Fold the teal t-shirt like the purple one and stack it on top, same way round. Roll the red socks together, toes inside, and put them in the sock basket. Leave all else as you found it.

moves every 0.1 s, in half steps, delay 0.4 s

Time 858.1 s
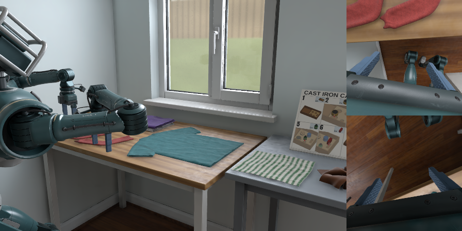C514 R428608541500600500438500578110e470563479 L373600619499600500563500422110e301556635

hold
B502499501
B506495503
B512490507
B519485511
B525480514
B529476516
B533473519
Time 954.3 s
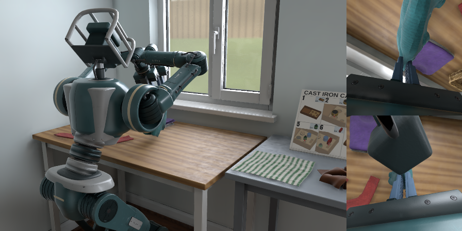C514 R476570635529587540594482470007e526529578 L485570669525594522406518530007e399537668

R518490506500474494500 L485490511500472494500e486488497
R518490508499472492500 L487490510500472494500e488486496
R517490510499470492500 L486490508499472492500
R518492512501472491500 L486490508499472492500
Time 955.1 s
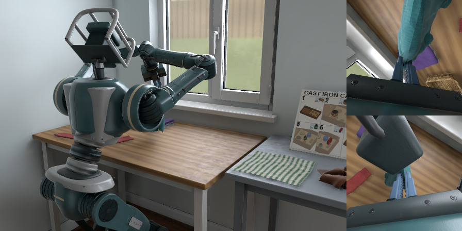C514 R483566638520585549596472509007e534533571 L478566674525592531404528492007e393534668

R519494520507468491500 L489494505505470491500
R522494521505468491500 L490494506505470491500
R522494523505470491500 L490494506505470491500e499486492
R521494524507472491500 L491494504507470491500
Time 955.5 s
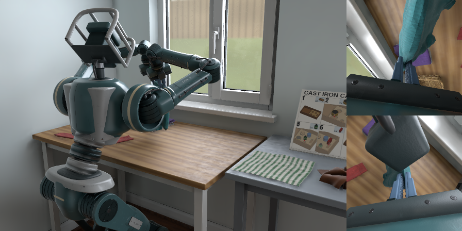C514 R487564641514582555589466529007e538536567 L475564675522590538411534471007e392533667

R521494524507472491500 L491494504505472491500
R521496524505472491500 L492496506505472491500
R521496524503474492500 L493496505506474493500
R518498523503476492500 L494496500504476494500
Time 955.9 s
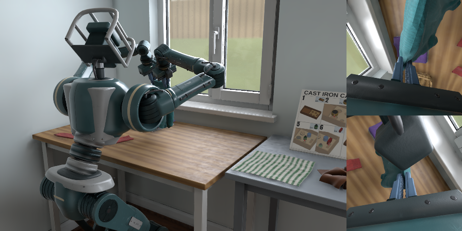C514 R491563646505579561578459548007e542541564 L473563677518586547422542453007e391530666

R517498521506478493500 L494498500504476494500
R517498521506478493500 L494498502504478494500
R517498521504480494500 L496498502504480494500
R514498518502484495500 L496498502504484494500
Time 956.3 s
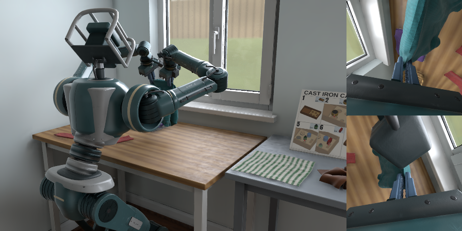C514 R496562651497577564563452561007e544545563 L471562678513583554437549440007e392529665

R506500510501490497500 L498500501501490497500
L498500501500496500500
hold
hold
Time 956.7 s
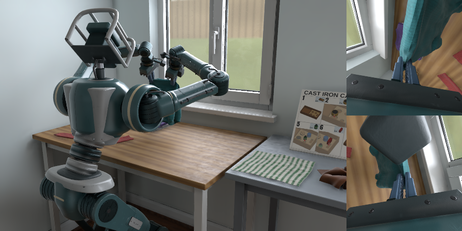C514 R500561656489575566550447568007e545548563 L470561678508581558450554432007e394528664

hold
hold
B500503500
B500509500
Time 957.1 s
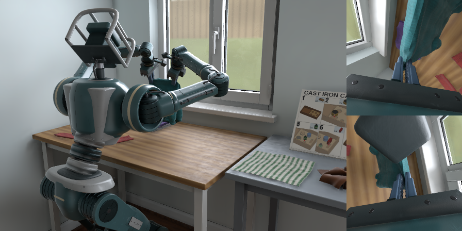C514 R500561657487574566546446570007e545549563 L470561678506580559454555430007e395527664

B500515500
B500520499
B499525499
B499529499
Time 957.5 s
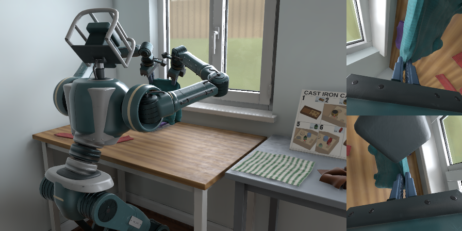C514 R500561658487574566547446570007e544549564 L469561678506580559453555430007e393527665

B499532499
B500534499
R502500499 B500535499
B500534499
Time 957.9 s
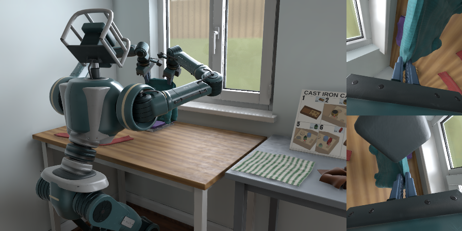C514 R493561662487574566547446570007e538549568 L463561683506580559453555430007e388527669

B499533499
B499531500
B499528500
B500524499
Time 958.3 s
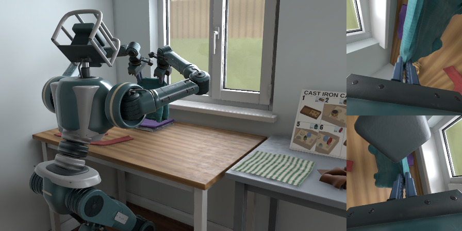C514 R481561671487574566547446570007e526549576 L451561691506580559453555431007e376527677

B500520499
B500515500
B500509500
hold
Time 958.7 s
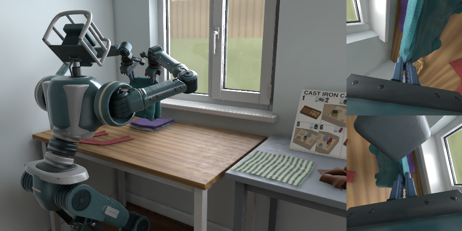C514 R470561679487574566547446570007e515549584 L439561699506580559453555431007e364527685

hold
hold
hold
R500500500
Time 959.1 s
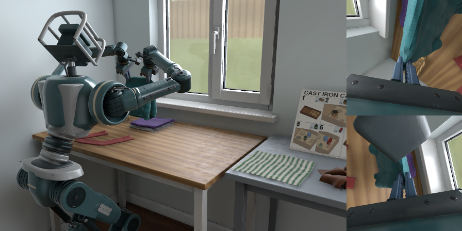C514 R464561683488574566547446570007e509549588 L434561703507580559453555431007e359527690

L500500500
hold
hold
hold
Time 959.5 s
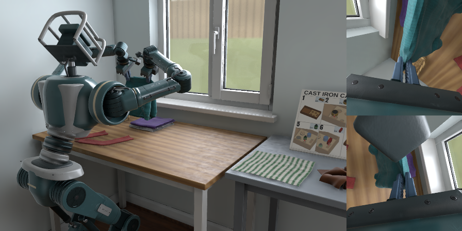C514 R465561682488574566547446570007e509549588 L434561703506580559453555431007e359527690

hold
hold
hold
hold
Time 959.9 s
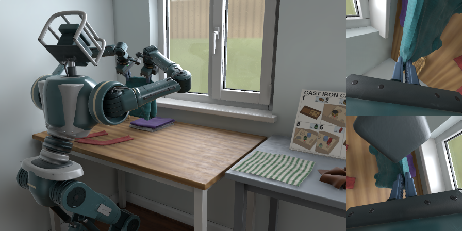C514 R465561683488574566547446570007e509549588 L434561703506580559453555431007e359527690

hold
R505500507502500499500 L503500507502500499500
R509498516505500496500 L509498516505500496500
R513500521505500496500 L513498521505500496500
R513500521507500495500 L513500521505498496500
R514500523507500495500 L515500522507498495500
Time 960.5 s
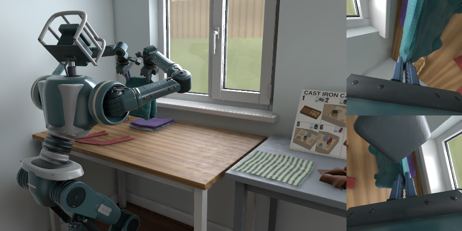C514 R465561683488574566547446570007e509549588 L434561703506580559453555431007e359527690

R515498526507500495500 L515498526508500494500
R518498527508500494500 L516498528508500494500
R518500529508500494500 L518500529508500494500
R521500530508500494500 L521500530508500494500
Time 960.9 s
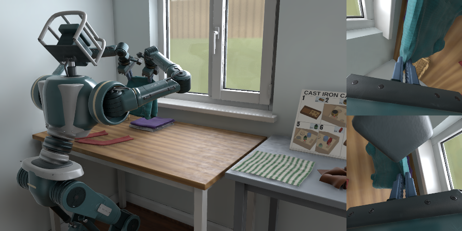C514 R467561687490572569545442568007e509550589 L437561707508578562455558432007e360528690

R520498533508500494500 L522498532508500494500
R521498537508500494500 L523498534508500494500
R524500538510500492500 L523500536510500494500
R526500537510500492500 L525500540510498492500e510502498
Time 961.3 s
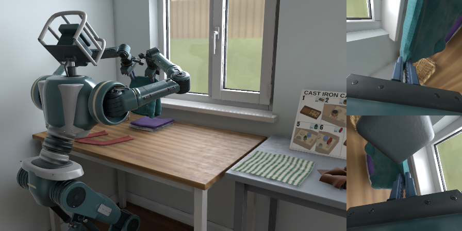C514 R471561693492568573543437564007e508551591 L440561713511574566457564436007e361529690

R524498538510500494500 L525498540510498492500
R525498540510500494500 L527496539510500494500
R527498541510500494500 L527500539508500494500
R528500542510500494500 L528502542508500493500
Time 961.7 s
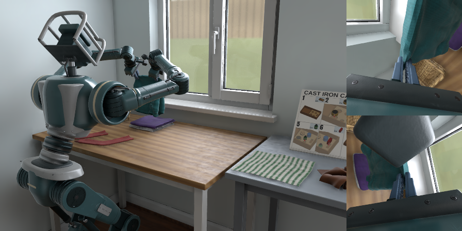C514 R476561701495564577540431560007e507552594 L445561721514569571460570441007e364531691

R530502546508500494500 L530500546510500494500
R531504550508500494500 L533502549510500494500
R534504551508500494500 L534504551508500494500
R533504549508500494500 L533506549508500494500
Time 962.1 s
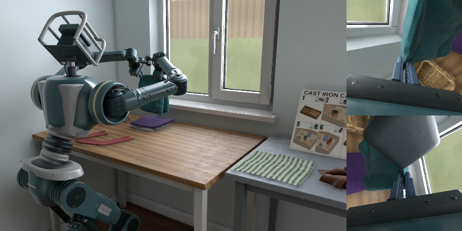C514 R482560711498557582536424554007e504554599 L452560731517563576464576446007e369533691

R531506544508500494500 L531506544508500494500e526512494
R525508535508500494500 L524506538508500494500
R518508527507500495500 L520506528507500495500
R512510519505502496500 L514510518505500496500
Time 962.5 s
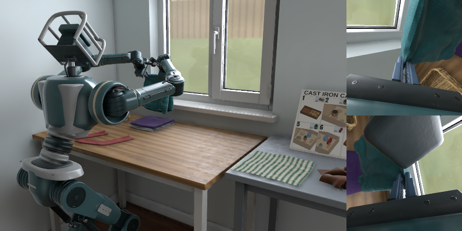C514 R489561721500553585533420550007e501556603 L458561741519557580467580450007e374536690

R510514513 L509514511
R508516510502500499500 L506516508
R505518507 L505520507
R502518504 L504520505
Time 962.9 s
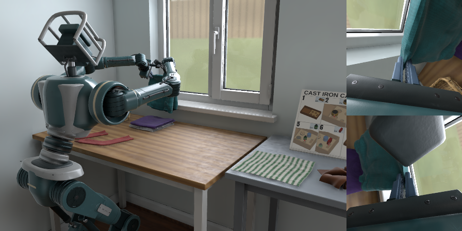C514 R494563729502548588530416545007e497558608 L464563749521552583470584455007e379539689

R501518502 L502518504
R501512502 L501510502
hold
hold
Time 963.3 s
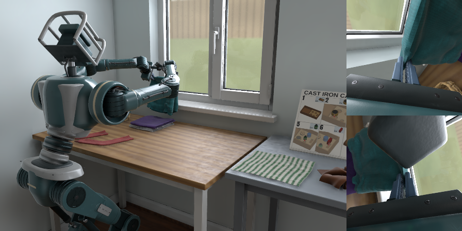C514 R496566731502547588529415544007e496560610 L466566751522551583471585456007e381542689

hold
hold
hold
hold
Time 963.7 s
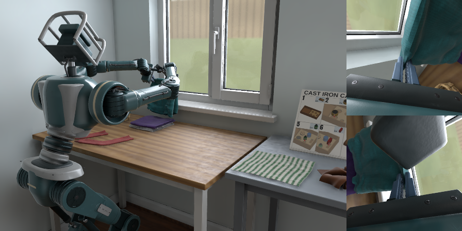C514 R496569732502547588529415544007e496561610 L466569752522551583471585456007e381543690

hold
hold
hold
hold
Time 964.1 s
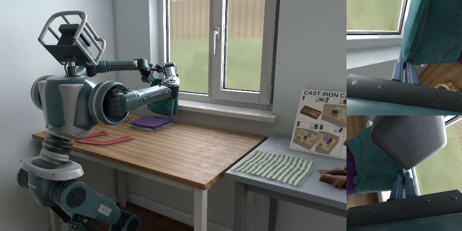C514 R496569732502547588529415544007e496561610 L466569752522551583471585456007e381543690

R503504503 L502504504
R506510504 L504508505
R504512505 L504512505
R504512505 L502512506
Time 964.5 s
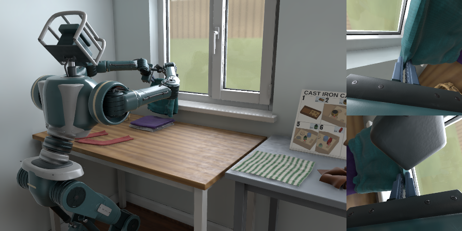C514 R496569732502547588529415544007e496561610 L466569752522551583471585456007e381543690

R502512504 L502512504499502498500
R500512500 L500512500
R498512496 L497510497
R496510491 L494510492
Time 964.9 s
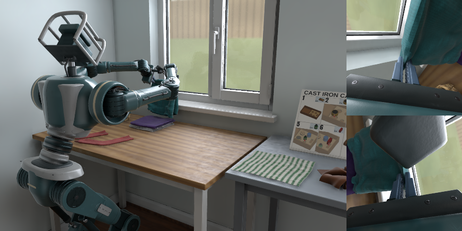C514 R497571733502547588529415544007e495562611 L467571753522551583471585456007e382544690

R491510482 L489510485
R486510477 L485510478
R486510476 L483510475e481490506
R483512475 L481512475
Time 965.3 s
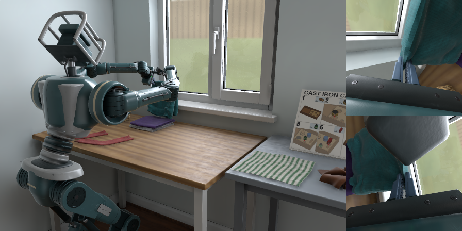C514 R497573732502547588529415544007e495563610 L466573752523551583471585456007e381545690

R483514475 L481512475
R484514476 L482516477
R484516476 L484516476
R484516476 L484516476
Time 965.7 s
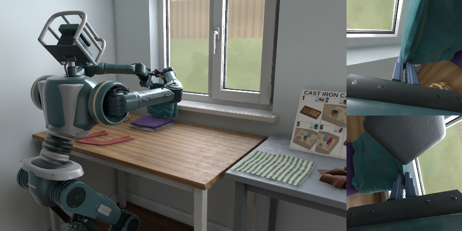C514 R493576727502547588529415544007e500565606 L463576747523551583471585456007e377544692

R486516476 L484516476
R484516476 L485518478
R486518477 L485520480
R488518481 L485518480
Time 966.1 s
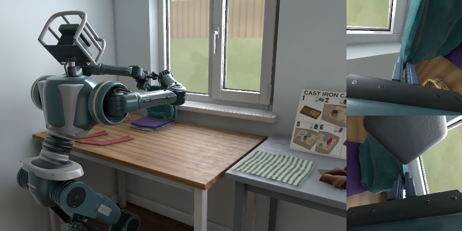C514 R489580721502547588529415544007e504567600 L459580741523551583471585456007e372544694

R488518481 L486518482
R488516481 L486518482
R489518483 L489516483e496494500
R489516485 L489516485e496494500
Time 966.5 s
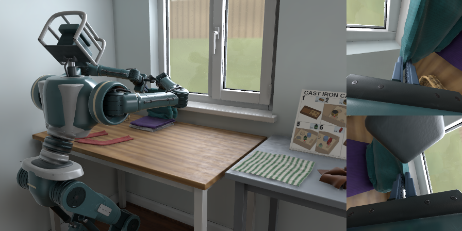C514 R486583717502547588529415544007e506569597 L456583737523551583471585456007e370545695

R489516485 L489516485e494502502
R490516487 L490516487e497508503
R493514488 L491514489
R494512490 L492512490
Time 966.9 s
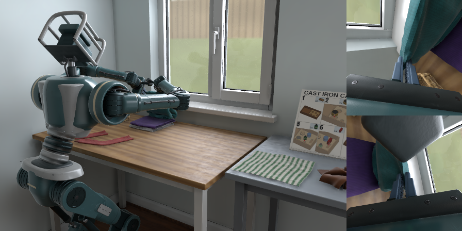C514 R484587713502547588529415544007e508571595 L453587733523551583471585456007e368545695

hold
L500502500
hold
L500500500
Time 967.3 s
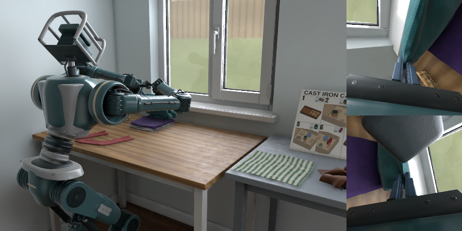C514 R482590710502547588529415544007e509573593 L451590730523551583471585456007e367546696

hold
R499500498 L499500498
R498506494 L496504495
R494512492e502502495 L494510492
R493514488e503504492 L491514489501498502500
R492514486e503510492 L490516487
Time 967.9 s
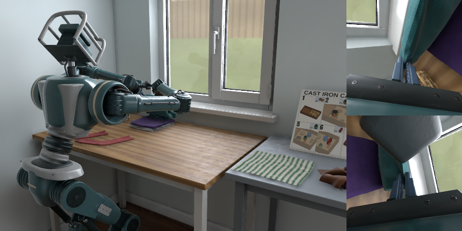C514 R481591710502547588529415544007e509574592 L451591730523551583471585456007e367546696

R492516486e504512490 L490518487
R490516487e503508492 L490518487
R489518485 L489518485
R489522483 L487520484
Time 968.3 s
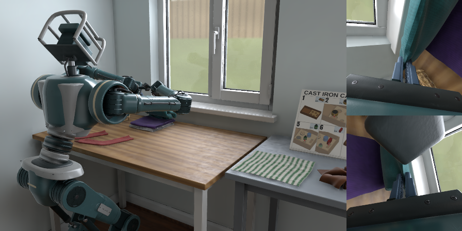C514 R480593707502547588529415544007e509574591 L450593728522551583471585456007e366547696

R489524483 L487520484
R489522483 L489522483
R489524483 L487524484
R488526481 L486526482
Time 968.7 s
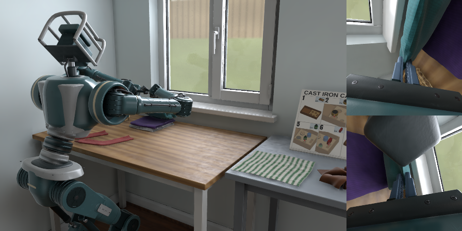C514 R478597704502547588529415544007e510577589 L447597724522551583471585456007e366548697

R488528481 L486528482
R488528481 L486528482
R488528481 L486528482e504508500
R488528481 L488528481
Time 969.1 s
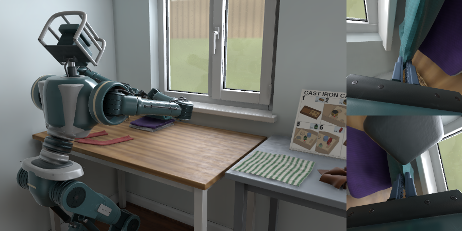C514 R474603700502547588529415544007e510582586 L444603720522551583471585456007e365551698

R488526481 L488526481
R489524483 L487524484
R489522483 L489522485
R491522484 L489520485
